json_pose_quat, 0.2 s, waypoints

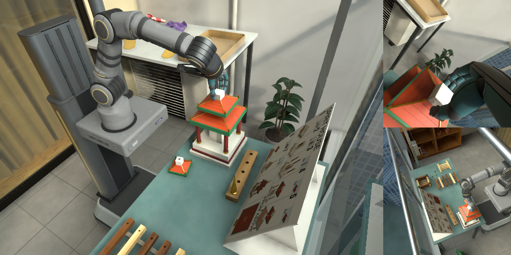R 467 117 254, 1 1 -100, 1 100 1, 43, tips 13 11 105, 18 67 105, 3 67 105. Camera 784 -498 708, -44 62 -66, 85 52 -8
{"arm": {"position": [0.467, 0.117, 0.254], "rotation": [0.006, 0.007, 1.000, 0.005], "gripper": 0.043, "thumb": [0.013, 0.011, 0.105], "index": [0.018, 0.067, 0.105], "middle": [0.003, 0.067, 0.105]}}

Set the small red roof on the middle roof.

{"arm": {"position": [0.455, 0.090, 0.294], "rotation": [0.001, 0.001, 1.000, 0.004], "gripper": 0.037, "thumb": [0.013, 0.017, 0.104], "index": [0.018, 0.064, 0.105], "middle": [0.003, 0.065, 0.105]}}
